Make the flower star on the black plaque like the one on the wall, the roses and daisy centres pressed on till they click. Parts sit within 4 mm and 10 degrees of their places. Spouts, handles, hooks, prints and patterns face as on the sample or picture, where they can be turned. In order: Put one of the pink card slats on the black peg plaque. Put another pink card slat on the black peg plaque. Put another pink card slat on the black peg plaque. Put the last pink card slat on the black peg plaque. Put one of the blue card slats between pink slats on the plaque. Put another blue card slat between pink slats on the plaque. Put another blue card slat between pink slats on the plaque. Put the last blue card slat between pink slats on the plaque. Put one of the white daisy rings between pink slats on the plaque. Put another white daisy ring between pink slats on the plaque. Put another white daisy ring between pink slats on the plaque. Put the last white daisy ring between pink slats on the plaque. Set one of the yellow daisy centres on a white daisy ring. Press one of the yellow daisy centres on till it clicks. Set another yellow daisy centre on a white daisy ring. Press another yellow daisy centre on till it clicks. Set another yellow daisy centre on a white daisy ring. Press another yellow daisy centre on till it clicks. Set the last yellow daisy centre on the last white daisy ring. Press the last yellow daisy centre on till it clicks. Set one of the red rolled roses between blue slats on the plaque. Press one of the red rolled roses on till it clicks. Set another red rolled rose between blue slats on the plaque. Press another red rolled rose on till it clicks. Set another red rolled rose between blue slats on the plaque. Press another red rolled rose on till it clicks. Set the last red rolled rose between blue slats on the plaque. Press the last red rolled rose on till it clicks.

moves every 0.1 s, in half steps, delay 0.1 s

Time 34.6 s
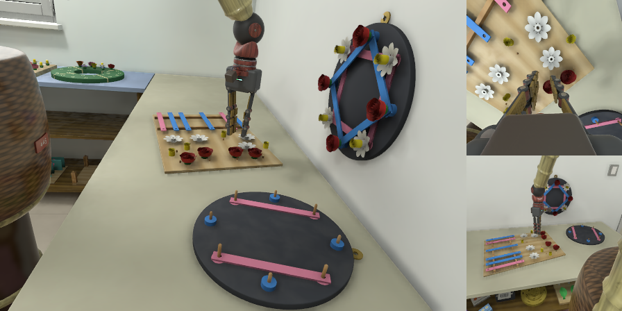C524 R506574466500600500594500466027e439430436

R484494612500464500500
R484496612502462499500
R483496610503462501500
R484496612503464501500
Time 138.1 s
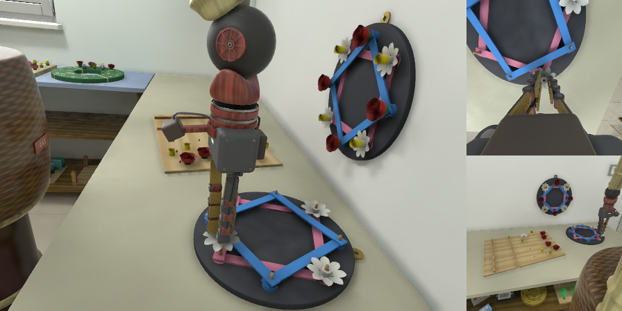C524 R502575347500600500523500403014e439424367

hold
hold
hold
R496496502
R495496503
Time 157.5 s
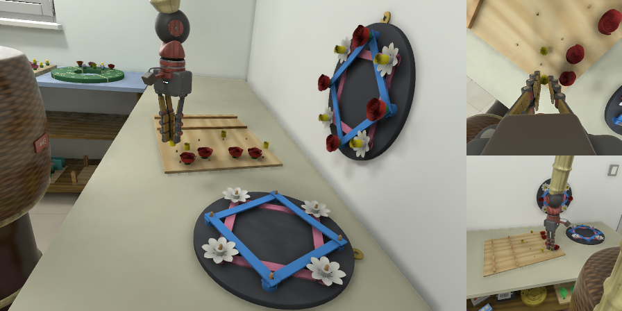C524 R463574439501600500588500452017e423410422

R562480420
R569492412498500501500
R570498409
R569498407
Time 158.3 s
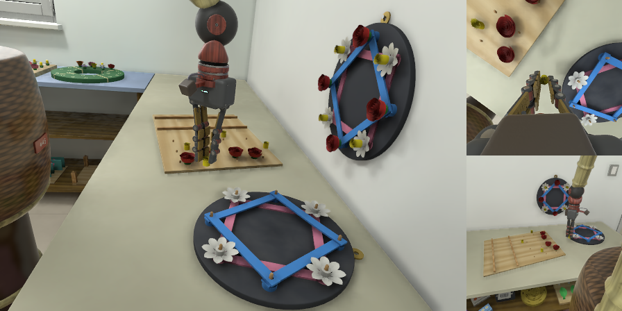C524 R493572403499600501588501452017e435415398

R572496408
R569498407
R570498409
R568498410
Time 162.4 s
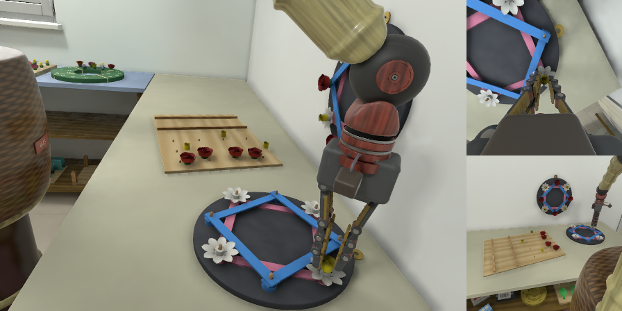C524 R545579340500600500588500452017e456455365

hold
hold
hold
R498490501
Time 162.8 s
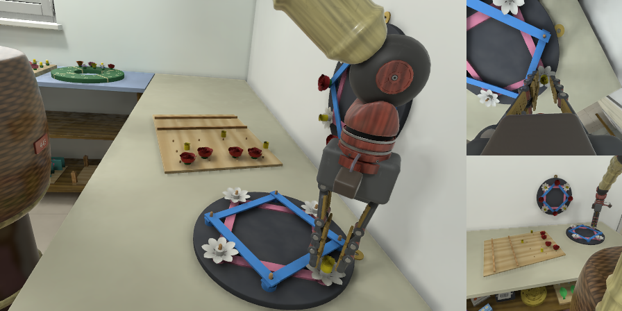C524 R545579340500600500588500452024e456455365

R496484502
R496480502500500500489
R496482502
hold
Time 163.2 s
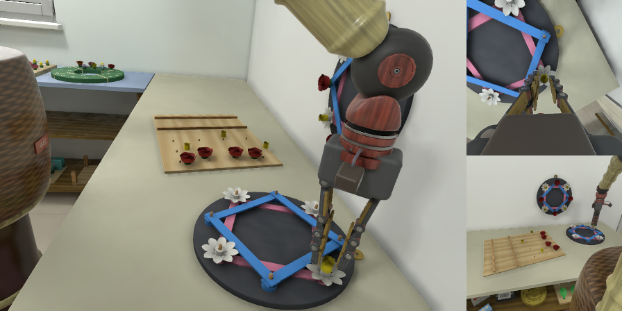C524 R545576340500600500588500452018e456454365

hold
R496496502
R496494502500500500494
hold
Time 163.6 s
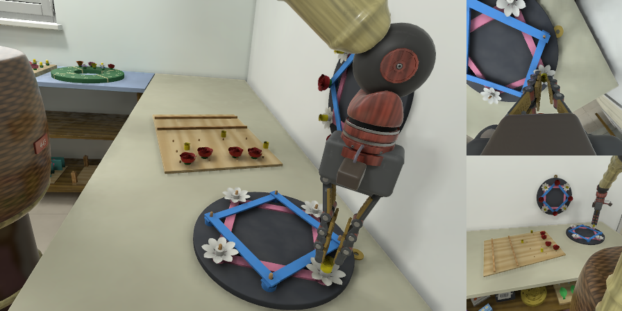C524 R545576340500600500588500452012e456453365

hold
hold
R498498501
R498504501
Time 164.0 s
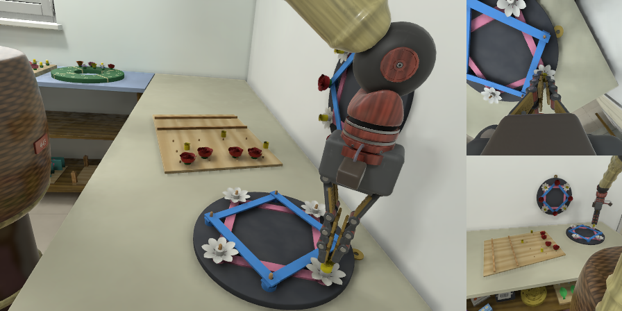C524 R545576340500600500588500452004e456454365

R496512502
R496520502
R496522502
R495528503
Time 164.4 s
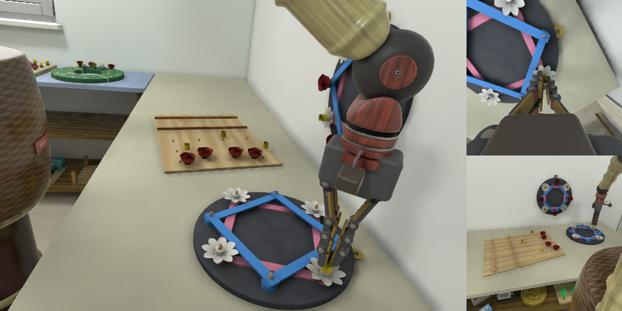C524 R545578340500600500588500452003e457456364

R495534503
hold
hold
R490534503
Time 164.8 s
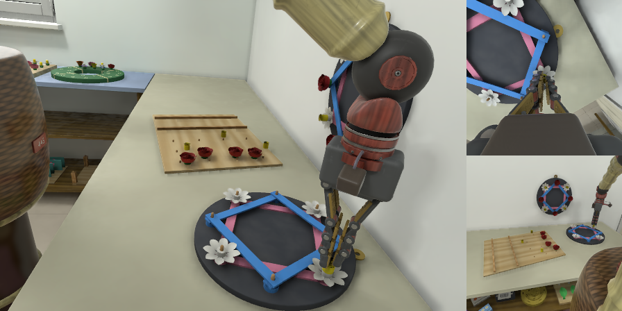C524 R546578340501600500588499452003e457458364

hold
R488532504
R488524504
R489510506
R488488515
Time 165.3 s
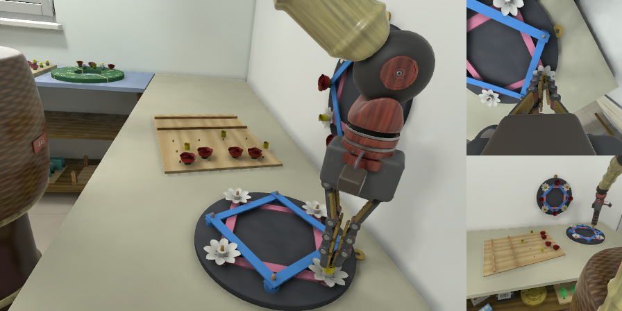C524 R546578340501600500588499452003e457458364

R486466534500500500525
R487458566
R486462593
R483482610
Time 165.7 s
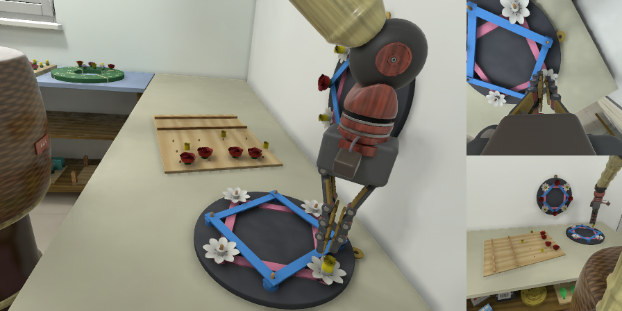C524 R544573350501600500588499452004e455446371

R489492612
R490498611
R489498612
R487496613
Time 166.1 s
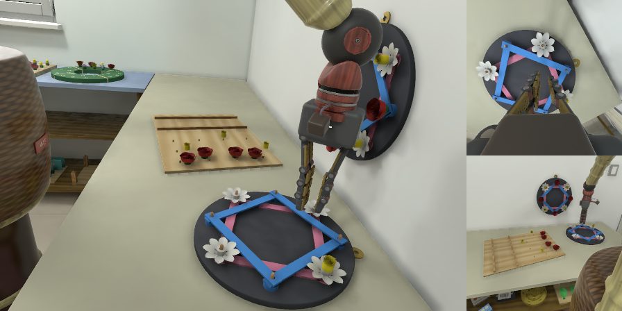C524 R542572373500600499588499452027e455441384

R485496614
R487494613
R489496612
R489498612
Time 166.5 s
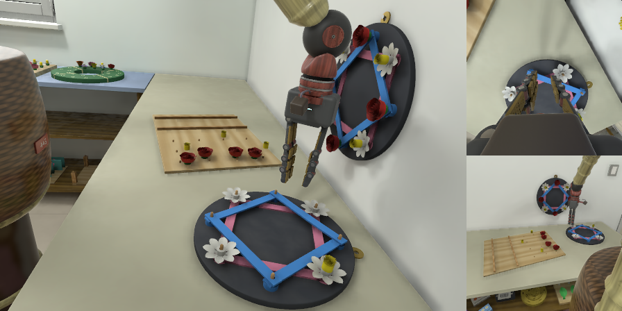C524 R539572398500600499588499452031e454439397

R489498612
R489496612
R488496610
R488496610
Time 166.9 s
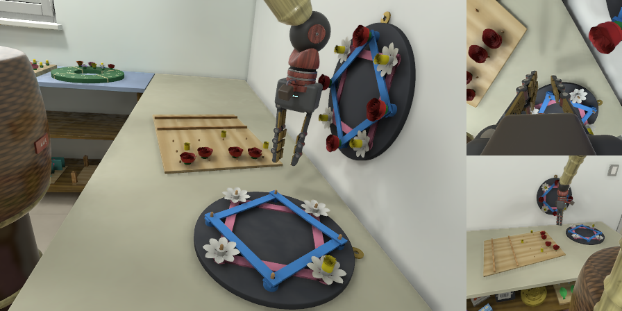C524 R537572422500600499588500452031e453439411

R488496610
R488496610
R487498608
R489502608
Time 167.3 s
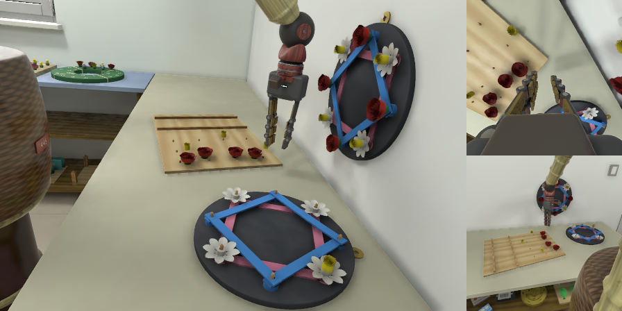C524 R534572446500600499588500452031e451441424

R489508608
R489520596
R490528580
R493526551
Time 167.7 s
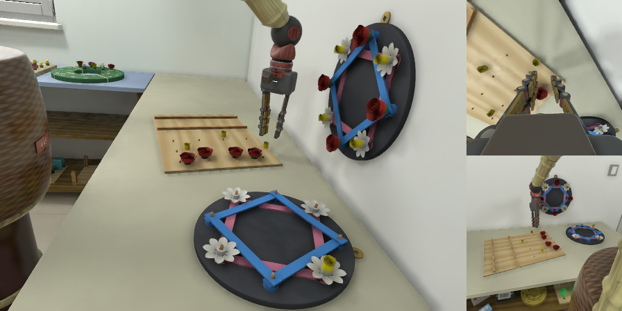C524 R532575468500600499588500452031e451449435

R495514525
R498502505
hold
hold
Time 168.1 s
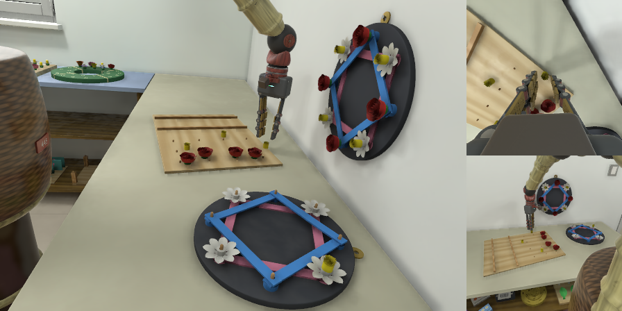C524 R532579474500600499588500452031e451452437

hold
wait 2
R497496495
R498496492
hold
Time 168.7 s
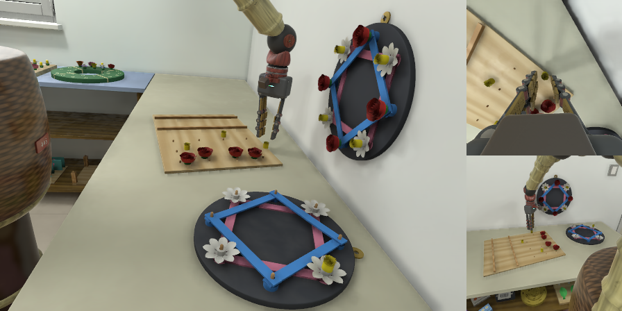C524 R532579473500600500588500452031e451451437

hold
hold
R501504497
R502512495
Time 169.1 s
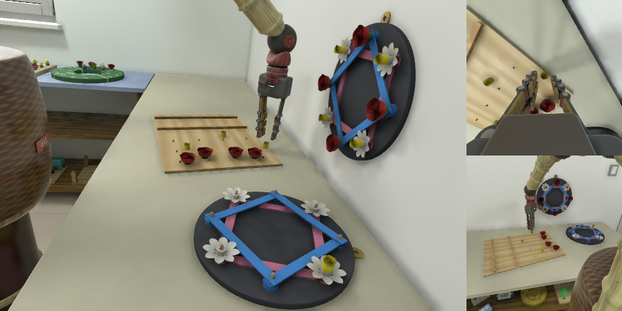C524 R532579473500600500588500452031e451452437

R500522496
R498526496502500499482
R496520497
R499506498
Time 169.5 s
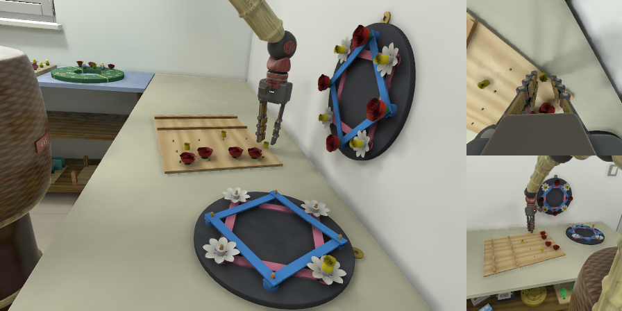C524 R532585473500600500588500452031e452456437

hold
hold
hold
hold
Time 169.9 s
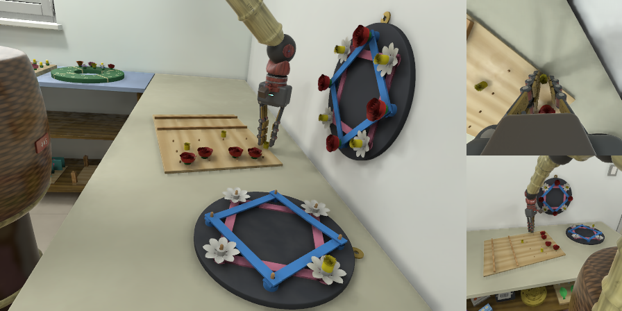C524 R532585473500600500588500452017e452456437

R496488497
R497476495
R502454478
R506438459
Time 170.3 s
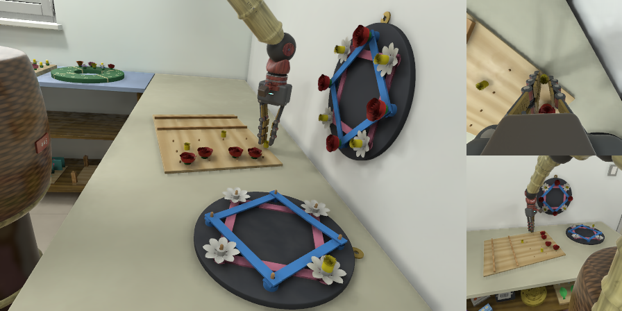C524 R532582472500600500588500452017e451452436

R511436431
R515446408
R519464398
R520480395498500501500
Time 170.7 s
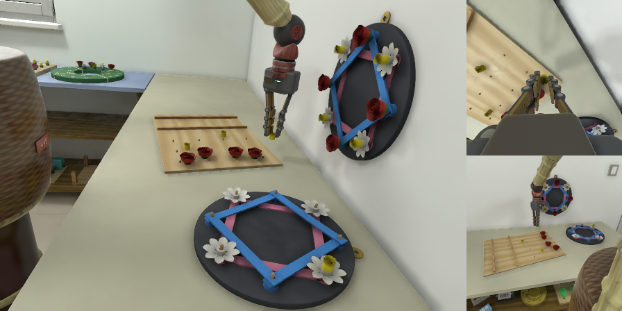C524 R536571457501600501588500452017e452443425

R519492398
R519494398
R518496396
R518496396
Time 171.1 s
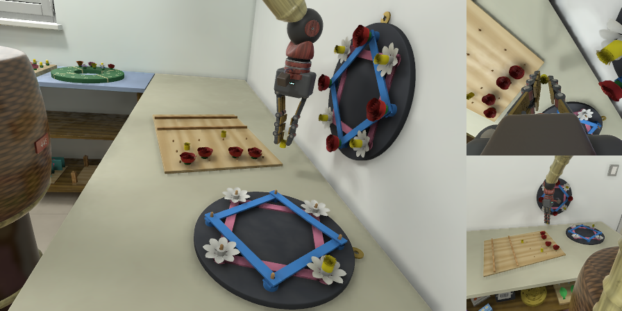C524 R540569435500600500588500452017e454442414

R518496396
R520496395
R520496395
R519496398
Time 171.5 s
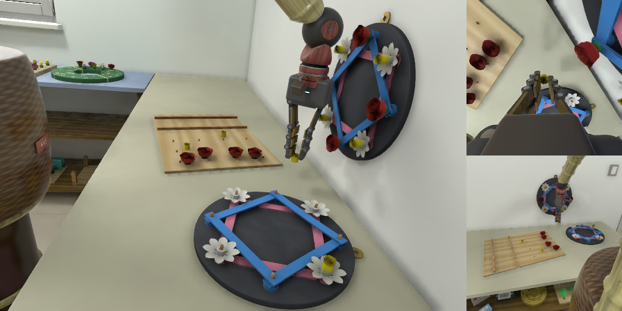C524 R544569416500600500588500452017e456443405

R519496398
R517502399
R516510410
R510518429
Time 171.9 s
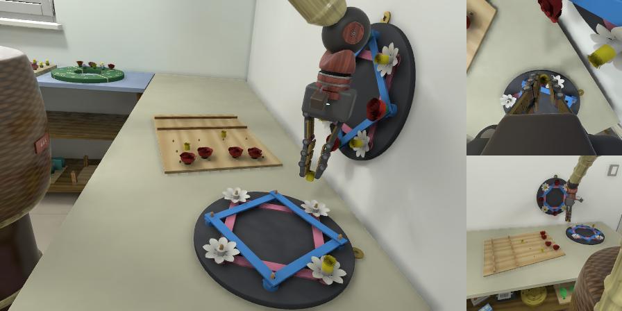C524 R550570391500600501588500452017e459448391

R505518457
R503510480
R500500496
hold
